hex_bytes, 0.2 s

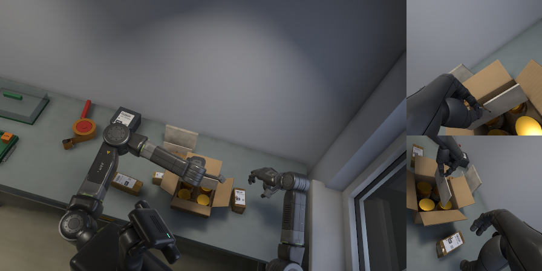R 405 1126 664, 0 100 0, -53 0 85, 55, tips 15 12 125, 24 82 126, 6 82 126, -10 40 66, -21 39 59. L 167 1179 734, 3 100 7, -17 7 -98, 0, tips 15 -40 125, 16 -54 126, 6 -45 62, -10 -43 56, -22 -41 51. Base. Camera 1387, 13 77 62, 99 -16 0

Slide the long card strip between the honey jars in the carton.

8008008008008008006C48008008008008008008008008008008008008008008008048198F6800800800FFF800800800800800800800800800800800800800800800800800800
